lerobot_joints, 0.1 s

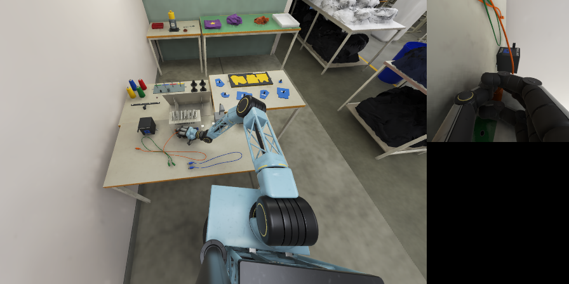R joints -5 89 31 84 -74 -46 -2, 686 571 62, 19 96 -22, 5 22 98, 7, tips 0 -11 180, 30 -18 147, 0 19 179, -30 -22 139. Torso joints 706. Base. Camera 9 210 1043, 53 5 -85, 9 -100 0
{"j1.pos": -5.3, "j2.pos": 89.5, "j3.pos": 30.5, "j4.pos": 83.6, "j5.pos": -73.6, "j6.pos": -46.0, "j7.pos": -2.2, "grip.pos": 5, "thumb_x.pos": 0.0, "thumb_y.pos": -10.9, "thumb_z.pos": 179.7, "index_x.pos": 30.3, "index_y.pos": -18.5, "index_z.pos": 147.5, "middle_x.pos": 0.0, "middle_y.pos": 19.3, "middle_z.pos": 178.9, "ring_x.pos": -30.3, "ring_y.pos": -22.0, "ring_z.pos": 138.6, "t1.pos": 706.2, "forward.pos": 0.0, "left.pos": 0.0, "turn_left.pos": 0.0}

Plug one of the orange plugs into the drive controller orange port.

{"j1.pos": -5.1, "j2.pos": 89.2, "j3.pos": 30.6, "j4.pos": 85.1, "j5.pos": -72.6, "j6.pos": -46.4, "j7.pos": -4.0, "grip.pos": 0, "thumb_x.pos": 0.0, "thumb_y.pos": 1.9, "thumb_z.pos": 174.9, "index_x.pos": 30.3, "index_y.pos": -17.9, "index_z.pos": 147.9, "middle_x.pos": 0.0, "middle_y.pos": 4.0, "middle_z.pos": 172.5, "ring_x.pos": -30.3, "ring_y.pos": -21.8, "ring_z.pos": 138.9, "t1.pos": 706.4, "forward.pos": 0.1, "left.pos": 0.0, "turn_left.pos": 0.0}
